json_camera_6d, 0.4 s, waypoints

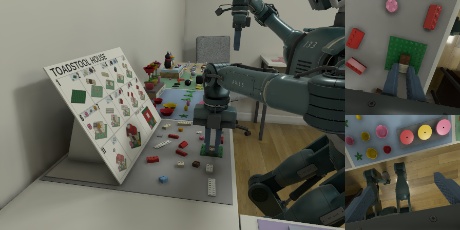R 265 -286 1088, -1 94 35, 20 -34 92, 110. L 111 92 739, -3 93 36, 98 9 -18, 15. Base. Camera 363, 1 -94 -35
{"right": {"position": [0.265, -0.286, 1.088], "rotation": [-0.980, -0.081, 0.183, 0.199, -0.337, 0.920], "gripper": 0.110}, "left": {"position": [0.111, 0.092, 0.739], "rotation": [0.199, -0.343, 0.918, 0.980, 0.095, -0.177], "gripper": 0.015}, "base": [0.000, 0.000, 0.000]}

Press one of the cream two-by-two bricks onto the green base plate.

{"right": {"position": [0.265, -0.286, 1.087], "rotation": [-0.980, -0.081, 0.183, 0.200, -0.337, 0.920], "gripper": 0.110}, "left": {"position": [0.112, 0.106, 0.744], "rotation": [0.201, -0.344, 0.917, 0.979, 0.088, -0.181], "gripper": 0.000}, "base": [0.000, 0.000, 0.000]}
